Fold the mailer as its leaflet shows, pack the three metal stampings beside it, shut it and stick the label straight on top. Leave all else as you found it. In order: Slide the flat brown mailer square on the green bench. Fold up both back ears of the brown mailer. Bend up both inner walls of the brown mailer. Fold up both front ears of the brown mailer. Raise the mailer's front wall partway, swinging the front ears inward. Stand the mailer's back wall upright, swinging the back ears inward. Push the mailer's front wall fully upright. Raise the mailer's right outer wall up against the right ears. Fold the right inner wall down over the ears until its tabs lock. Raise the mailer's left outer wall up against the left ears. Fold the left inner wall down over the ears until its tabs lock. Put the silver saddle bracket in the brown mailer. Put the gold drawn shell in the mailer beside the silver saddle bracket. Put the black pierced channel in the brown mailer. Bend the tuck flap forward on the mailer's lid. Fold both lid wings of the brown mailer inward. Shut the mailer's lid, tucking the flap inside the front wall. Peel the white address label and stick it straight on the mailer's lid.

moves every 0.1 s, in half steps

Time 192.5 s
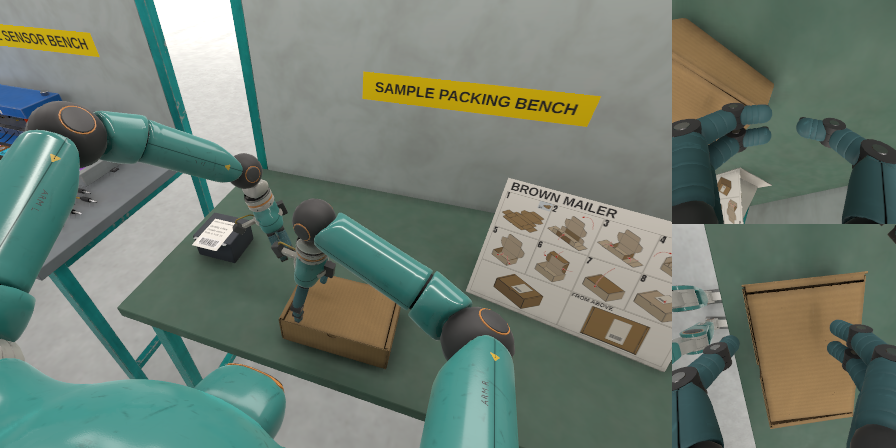C541 R485653373490599513537492592088t500447645i512552647m488552647e547612318 L468657409528596498470510595021t500520629i512482630m488481631e403560370

R550498498494538504500i500496500m500495500 L484502501491468478500
R548498497494536504500t500501500i500499500m500499500 L484500501489470477500t500501500
R547498499494536504500t500510500i500492500m500492500 L481504502491470478500
R548498497494538504500t500498500i500499500m500499500 L478504500490468479500
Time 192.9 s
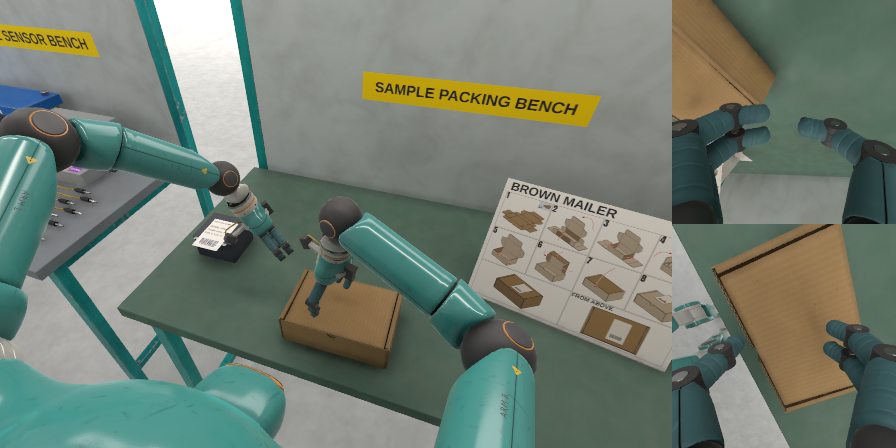C541 R497653372490599511563497577076t500453646i512547647m488547647e553613314 L465657409545589501450524583024t500521630i512480630m488480631e392562369

R548496497494538504500t500508500i500491500m500491500 L478502500490468479500
R548496497494536504500t500496500i500501500m500502500 L476504499490468479500
R547498499492536503500t500498500 L474504498490468479500
R549500500493536501500 L471504499489468481500
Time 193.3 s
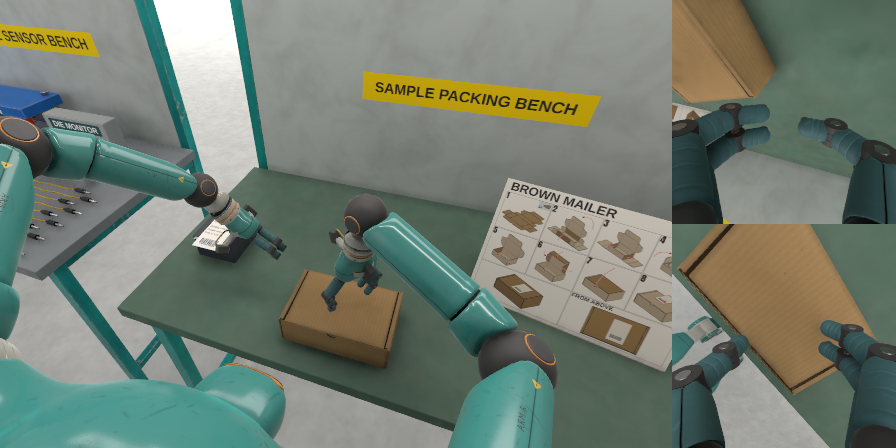C541 R506652371490599509580502560070t500456646i512543647m488543647e558614310 L461658409556583506438537569024t500521630i512480630m488480631e381564368

R547498499495536502500e525494486 L471504499491468482500
R548496497495536502500 L471504499491468482500
R548496497495536502500i500501500 L470504498492468480500
R548498497495538502500 L468504498491466482500
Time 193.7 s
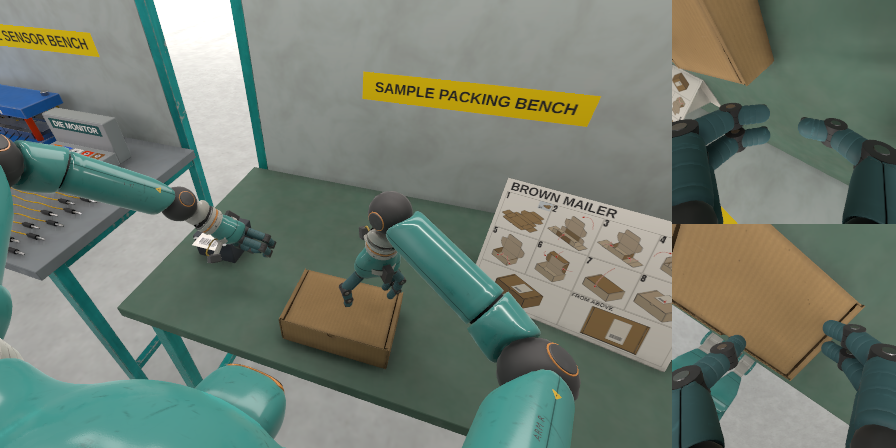C541 R518651371491599508594506533075t500453646i512545647m488546647e563613307 L454658409565574516429552547024t500521630i512480630m488480631e371567364

R548498497493538501500 L468504498491466482500
R550498498493536501500 L467504499491466482500
R549498500495536502500e520486486 L465504498491466482500
R548498497495536502500e526476484 L465504498491466482500
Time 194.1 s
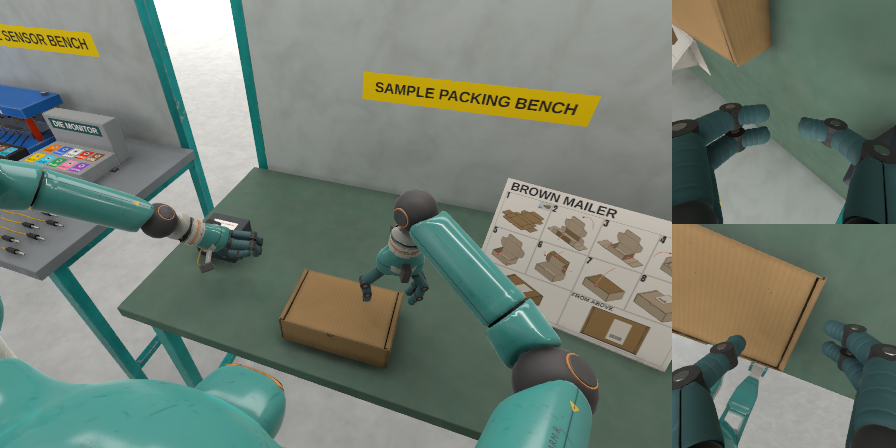C541 R529651370491599505600508505075t500453646i512546647m488546647e567612303 L447659409568567529427564525024t500521630i512480630m488480631e360571360

R548496497495536502500e522480486 L465504498493466483500
R547498499493536501500 L463506498492466485500
R547498499493538501500 L462506499492466485500
R546498498496534500500 L462504501493466483500
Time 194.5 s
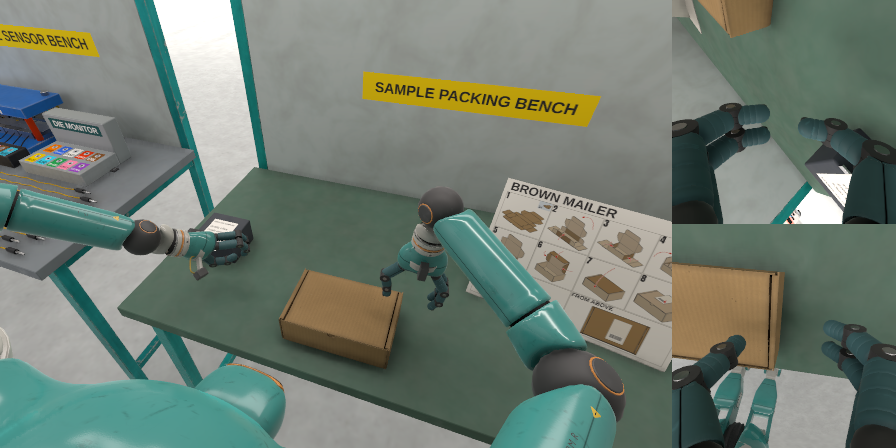C541 R538651369491600503598509481075t500453646i512546647m488546647e571609301 L440660409567562541431572505024t500521630i512480630m488480631e351577354

R530498499498522499500 L460504500495466484500
L461504503495466484500
R500500500 L461504503495464484500
L460506505495464484500
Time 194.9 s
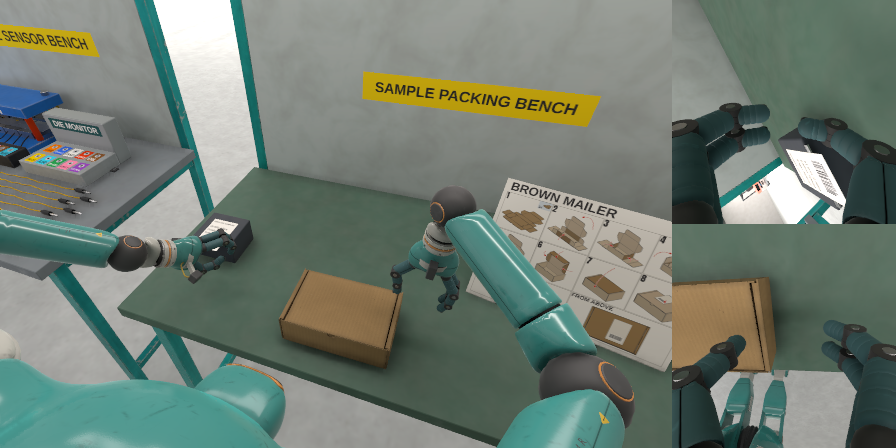C541 R543650369492600503594509468075t500453646i512546647m488546647e572609299 L430661410561556556443580482024t500521630i512480630m488480631e344582348

L460504505496464485500
L458506508495464487500
L457506510496464485500
L457506510498464486500e496502496
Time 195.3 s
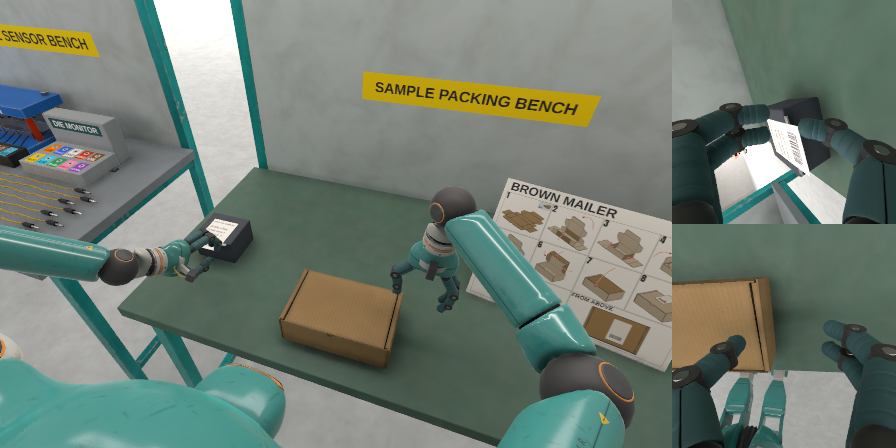C541 R543650369492600503594509468075t500453646i512546647m488546647e572609299 L421661412550552569459585466024t500521630i512480630m488480631e341584344

L456506512500464487500e497506496
L458504517500464487500e498508499
L455506518500464487500
L459508515499466488500
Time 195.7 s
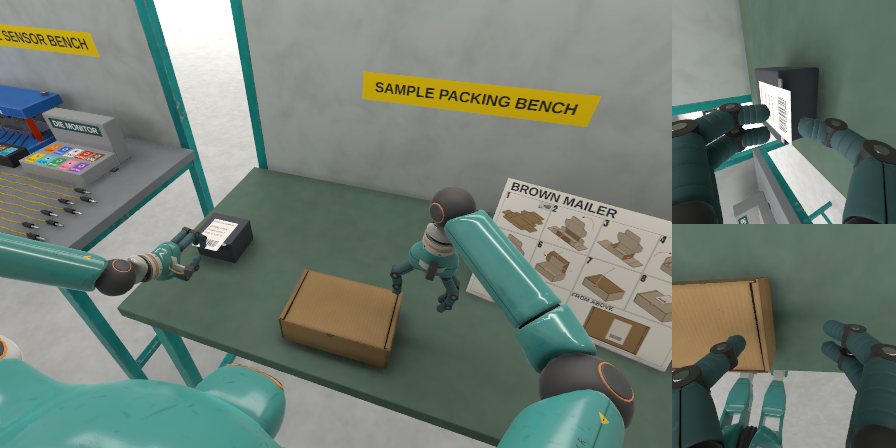C541 R543650369492600503594509468075t500453646i512546647m488546647e572610299 L412662415536549579476587458024t500521630i512480630m488480631e340586344

L472500511501478494500
L490502502501492498500
L498502499
hold
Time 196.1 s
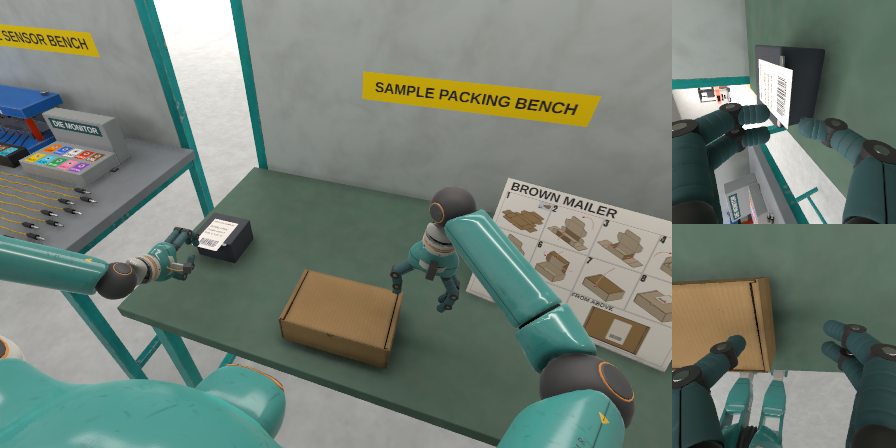C541 R543650369492600503594509468075t500453646i512546647m488546647e572610299 L407663417528547584485588455024t500521630i512480630m488480631e340587344

L501502503
L507512512
L514524522500502500500t500499500m500501500
L516530526t500497499i500502500m500502499
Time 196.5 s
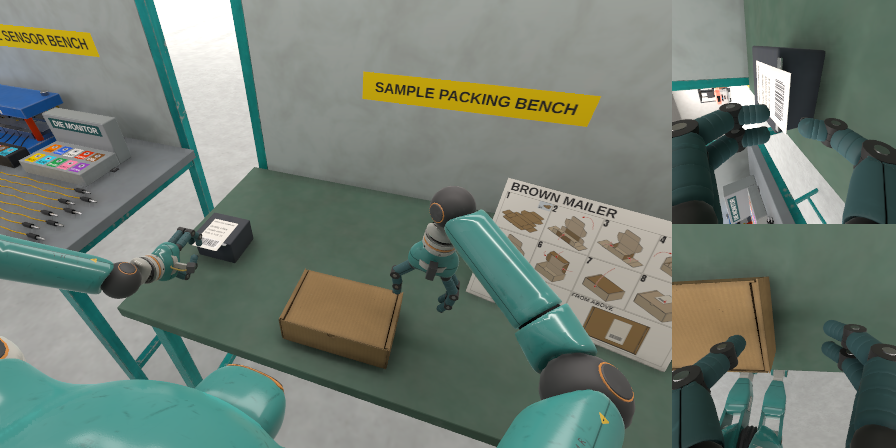C541 R543650369492600503594509468075t500453646i512546647m488546647e572610299 L409665419528547584485588456024t500521630i512480630m488480631e342590346

L514528527500502500500t500498500m500502500
L512518526t500498499m500502499
L510508525t500496498i500503498m500504498
L509502527t500500501i500501500m500500501
